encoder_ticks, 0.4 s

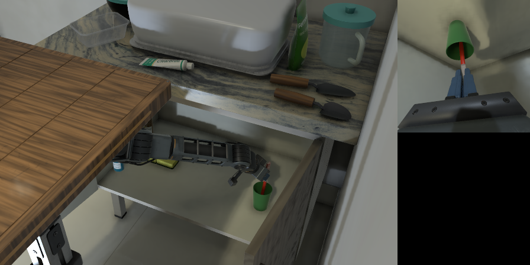R joints -6 55 88 57 151 42 134, 981 -328 404, 57 -27 -78, 43 90 0, 8. Torso joints 52. Camera -148 -586 1495, 71 33 -62, 43 -90 0
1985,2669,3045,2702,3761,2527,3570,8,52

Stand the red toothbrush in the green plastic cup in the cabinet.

2019,2652,3048,2624,3765,2468,3568,5,52
